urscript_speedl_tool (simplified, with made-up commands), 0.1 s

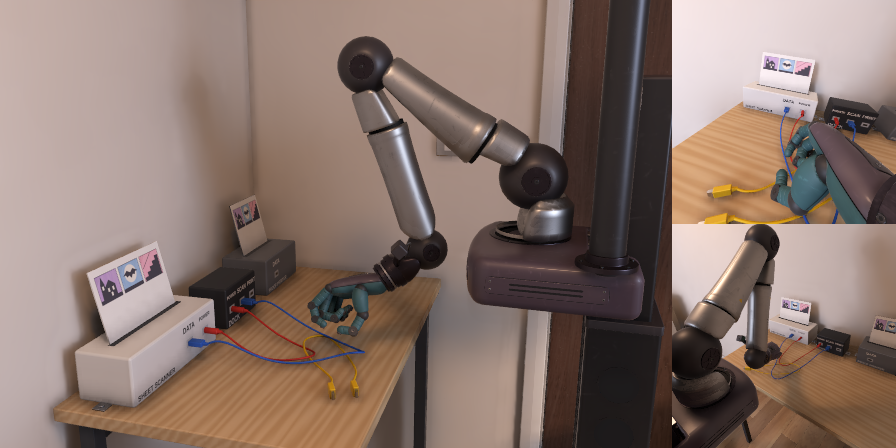R -16 477 1108, -36 83 -42, -91 -21 35, 10, tips 17 29 106, 18 65 107, 7 43 74, -10 40 66, -21 39 60. Base. Camera 551, 0 24 97, 100 1 0

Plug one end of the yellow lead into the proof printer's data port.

speedl(in_tool([0.057, -0.089, 0.088, 0.82, -0.05, -0.52]), a=5)
rq_move(228)
set_thumb([0.000, 0.000, 0.000])
set_index([0.000, 0.000, 0.000])
set_middle([0.000, 0.000, 0.000])
set_ring([0.000, 0.000, 0.000])
set_little([0.000, 0.000, 0.000])
set_base([0.000, 0.000, 0.00])
